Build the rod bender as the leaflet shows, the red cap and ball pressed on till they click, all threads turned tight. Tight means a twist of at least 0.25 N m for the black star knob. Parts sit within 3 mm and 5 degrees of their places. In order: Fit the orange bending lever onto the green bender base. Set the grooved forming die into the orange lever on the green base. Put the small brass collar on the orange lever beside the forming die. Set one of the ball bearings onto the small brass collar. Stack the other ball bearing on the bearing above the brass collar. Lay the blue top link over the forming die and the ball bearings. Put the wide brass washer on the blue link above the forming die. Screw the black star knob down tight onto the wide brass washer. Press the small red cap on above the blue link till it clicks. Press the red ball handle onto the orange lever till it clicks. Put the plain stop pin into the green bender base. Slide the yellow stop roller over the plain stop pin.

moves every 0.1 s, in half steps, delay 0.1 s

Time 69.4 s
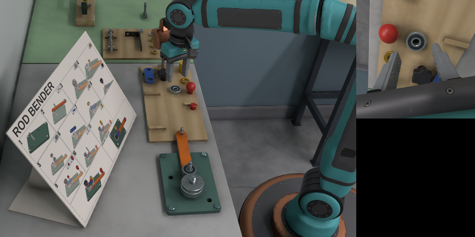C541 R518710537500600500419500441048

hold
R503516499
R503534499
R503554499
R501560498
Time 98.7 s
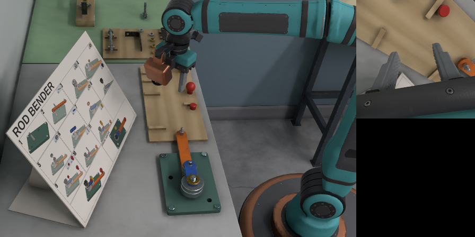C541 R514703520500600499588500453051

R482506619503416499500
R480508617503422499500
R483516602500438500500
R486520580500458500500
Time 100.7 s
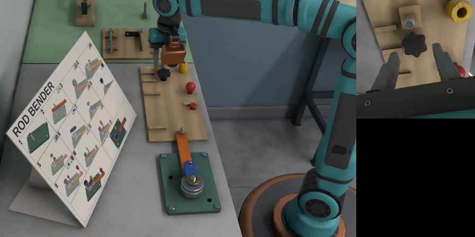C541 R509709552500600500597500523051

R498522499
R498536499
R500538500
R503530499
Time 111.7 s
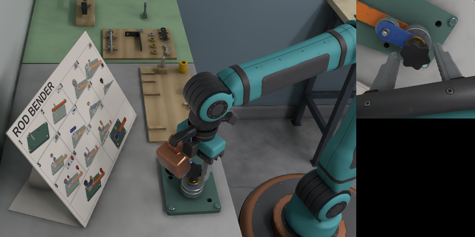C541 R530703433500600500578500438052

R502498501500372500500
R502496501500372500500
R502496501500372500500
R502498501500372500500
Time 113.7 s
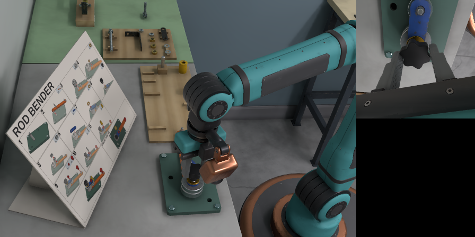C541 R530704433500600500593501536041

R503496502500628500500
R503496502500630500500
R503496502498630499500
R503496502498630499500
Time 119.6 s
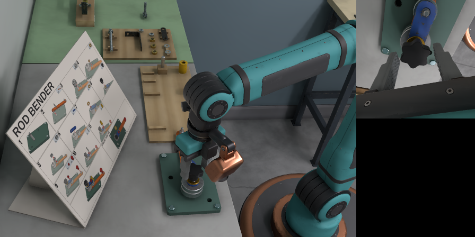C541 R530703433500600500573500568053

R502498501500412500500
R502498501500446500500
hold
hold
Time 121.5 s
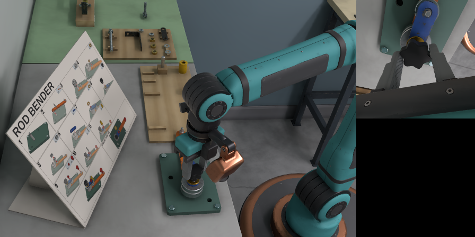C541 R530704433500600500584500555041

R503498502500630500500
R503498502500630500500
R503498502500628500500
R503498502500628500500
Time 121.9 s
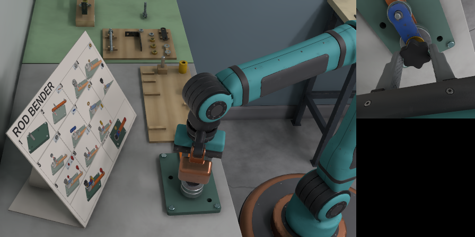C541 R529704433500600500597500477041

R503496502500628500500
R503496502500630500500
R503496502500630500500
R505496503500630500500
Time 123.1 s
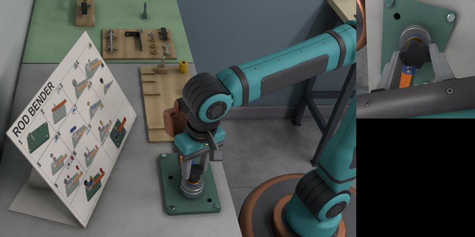C541 R529704433500600500412500453041

R504496501500630500500
R504496501500630500500
R504496501500626500500
R504496501500610500500
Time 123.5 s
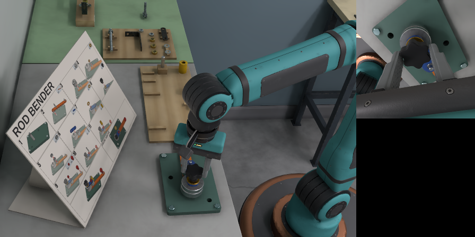C541 R530704433500600500405500532041

R504496501500588500500
R504496501500554500500
R503494499500526500500
hold
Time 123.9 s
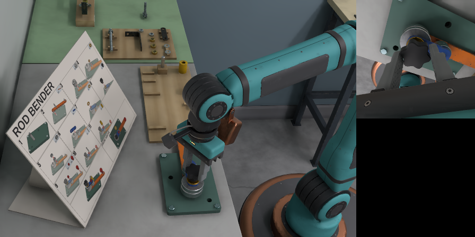C541 R530704433500600500432500573041

hold
hold
R504496501500484500512
R504498501500462500500
R503498499500426500500
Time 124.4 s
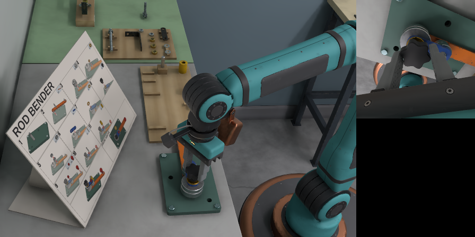C541 R530704433500600500432500573042

R502500501500398500500
R501498503500380500500
R502498501500374500500
R502496501500372500500
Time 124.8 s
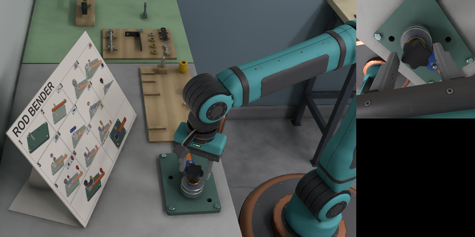C541 R530704433500600500403500525053

R502498501499372502500
R502498501499372502500
R503498502499372502500
R502498501500372500500
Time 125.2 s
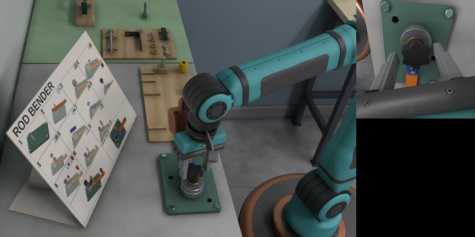C541 R530704433500600500415500448053

R502498501500372500500
R502498501500372500500
R503498502499372502500
R503496502499372502500
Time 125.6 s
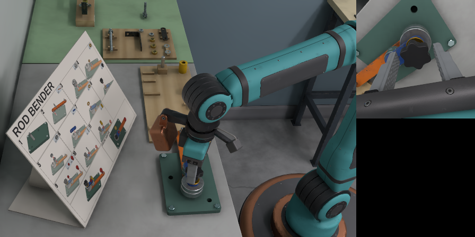C541 R530704433500600500479500402053

R502496501499372502500
R502498501500372500500
R502498501500372500500
R502498501500372500500
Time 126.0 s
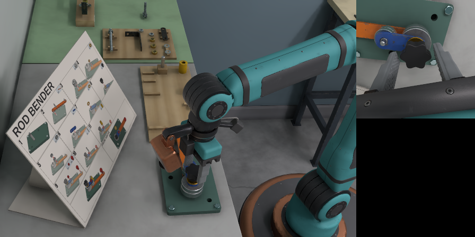C541 R530704433500600500556500417053

R502496501500372500500
R502498501500372500500
R502498501500372500500
R502498501500372500500
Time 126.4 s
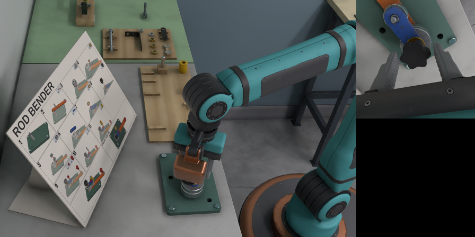C541 R530704433500600500599500484053

R502498501500372500500
R502498501500374500500
R502498501500376500500
R503498502500390500500
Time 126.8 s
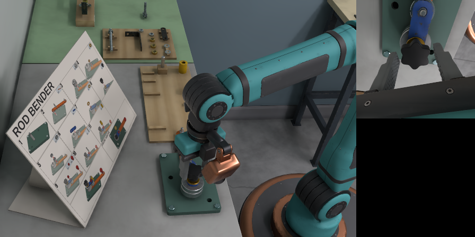C541 R530704433500600500580500560053

R504498501500412500500
R503498499500446500500
hold
hold
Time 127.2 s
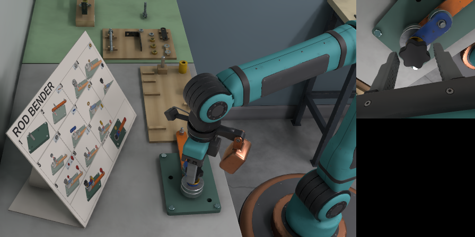C541 R530704433500600500533500594053

hold
R503496502500516500474
R503496502500538500500
R502496501500574500500
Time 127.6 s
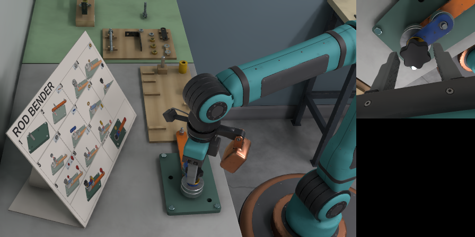C541 R530704433500600500533500594043

R502496501500602500500
R503496502500622500500
R503496502500626500500
R503496502500628500500
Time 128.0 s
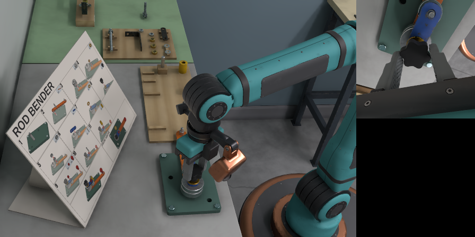C541 R530704433500600500578500562041

R503496502500628500500
R503496502500628500500
R503496502500628500500
R505496503500628500500
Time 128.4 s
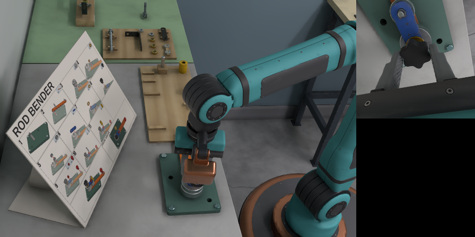C541 R529704433500600500599500487041

R505496503498628499500
R505496503498628499500
R503496502500628500500
R503496502500628500500
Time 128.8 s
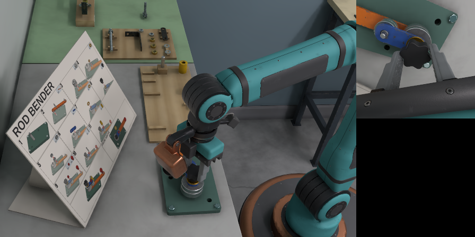C541 R529704433500600500559500419041

R503496502500628500500
R504496501500628500500
R504496501500628500500
R504496501500628500500
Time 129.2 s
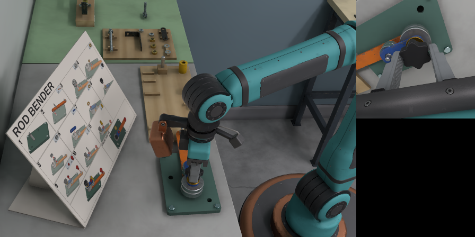C541 R529704433500600500482500402041

R504496501500628500500
R504496501500628500500
R504496501500628500500
R504494501500628500500
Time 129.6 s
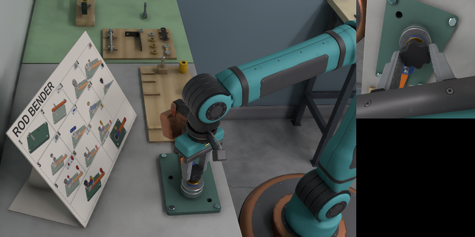C541 R529704433500600500417500445041

R504494501500628500500
R504494501500628500500
R504494501500626500500
R504494501500610500500
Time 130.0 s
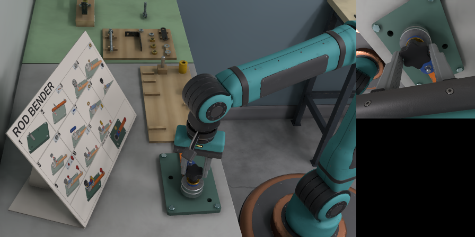C541 R530705433500600500403500522041

R504494501500588500500
R504494501500554500500
hold
hold
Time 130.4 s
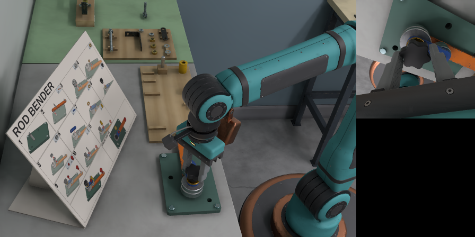C541 R530705433500600500431500573041

hold
R504496501500484500512
R504496501500462500500
R504498501500426500500
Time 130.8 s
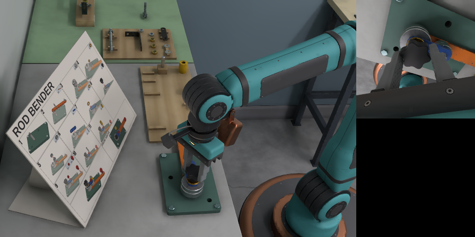C541 R530705433500600500432500573041

R502498501500398500500
R499500502500378500500
R502498501500372500500
R502498501500372500500
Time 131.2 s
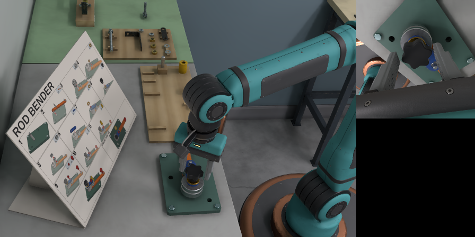C541 R530704433500600500403500525053

R502496501499372502500
R502498501499372502500
R502498501499372502500
R503498502500372500500
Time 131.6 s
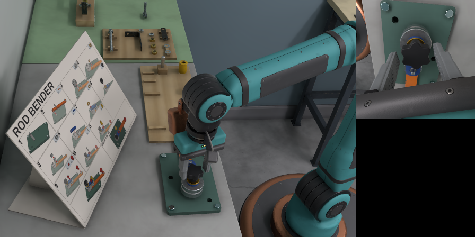C541 R530704433500600500415500447053

R502498501500372500500
R502498501500372500500
R502498501499372502500
R503496502499372502500
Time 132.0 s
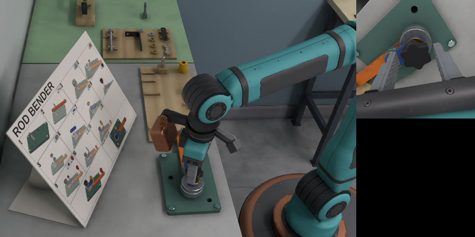C541 R530705433500600500479500402053

R503496502499372502500
R502498501500372500500
R502498501500374500500
R502498501500374500500
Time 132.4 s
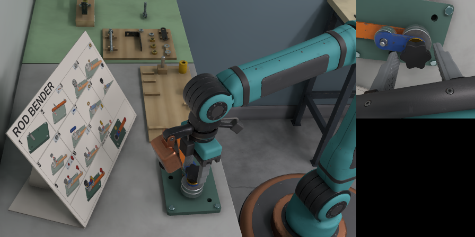C541 R530704433500600500557500418053

R502496501500372500500
R502498501500372500500
R502498501500372500500
R502498501500372500500
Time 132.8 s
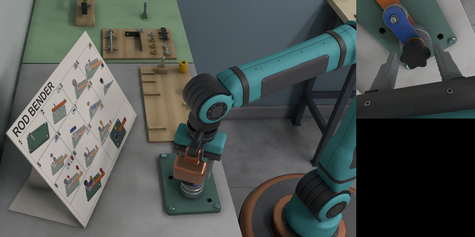C541 R530704433500600500599500484053

R502498501500372500500
R502498501500372500500
R502498501500376500500
R503496502500390500500
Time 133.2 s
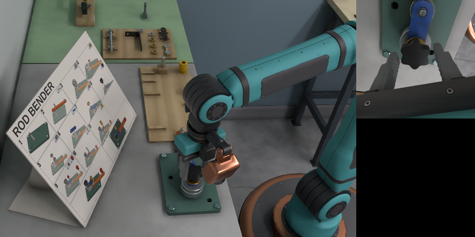C541 R530705433500600500580500560053

R502498501500412500500
R502498501500446500500
hold
hold
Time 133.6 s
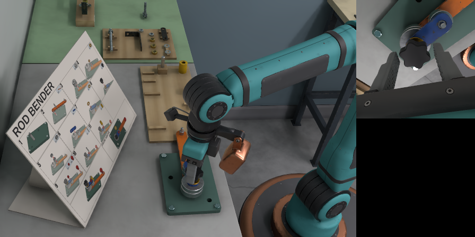C541 R530705433500600500533500594053

hold
R504498501500516500474
R503498499500536500500
R502498501500570500500
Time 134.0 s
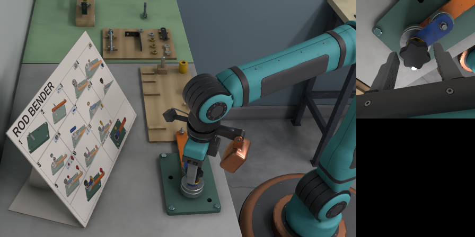C541 R530705433500600500533500594049

R503496502500598500500
R503496502500616500500
R503496502500622500500
R503496502500622500500
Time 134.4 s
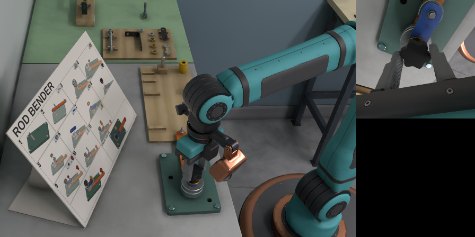C541 R530705433500600500577500564042

R503496502500622500500
R503496502500622500500
R503496502500622500500
R503496502500620500500
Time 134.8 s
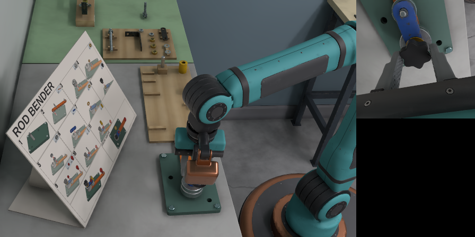C541 R529705433500600500600500493042

R505496503500620500500
R505496503500622500500
R505496503500622500500
R505496503500622500500
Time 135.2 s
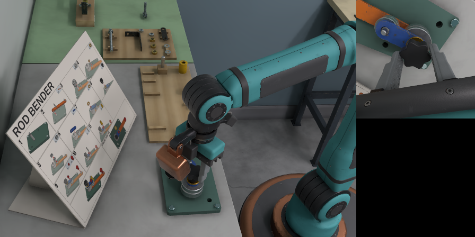C541 R529705433500600500567500426042

R505496503500622500500
R506496502500622500500
R506496502500622500500
R506496502500620500500
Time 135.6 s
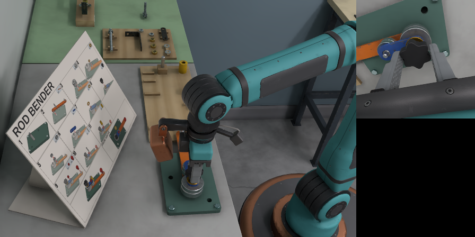C541 R529705433500600500497500400042

R504496501500620500500
R504496501500622500500
R504496501500620500500
R504494501500604500500
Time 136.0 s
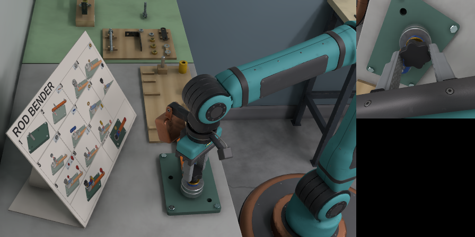C541 R529705433500600500429500430041

R504494501499584502500
R504494501499552502500
hold
hold
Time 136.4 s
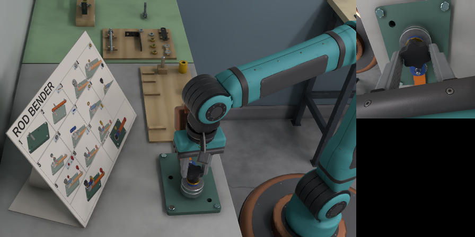C541 R529705434500600500403500477041

hold
R504494501499504502513
hold
hold
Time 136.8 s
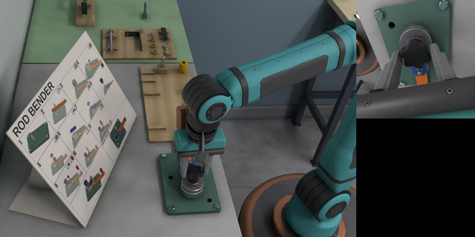C541 R530705433500600500402500479053

hold
hold
hold
R502480501
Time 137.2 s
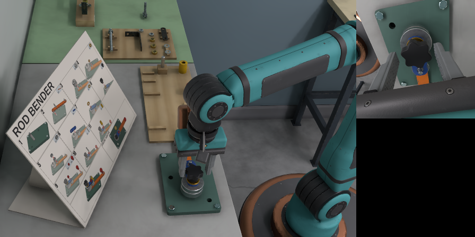C541 R530704433499600500402499481054

R503464507500500500497
R503452531
R504458565500500500492
R504476604
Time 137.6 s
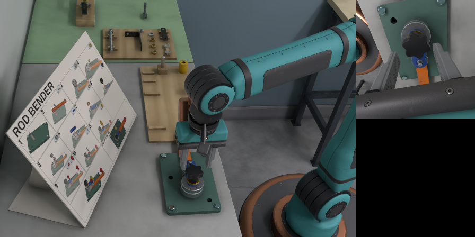C541 R530699436500600500402500481044

R506498633500500500491
R506512647
R507518653500500500495
R507520653
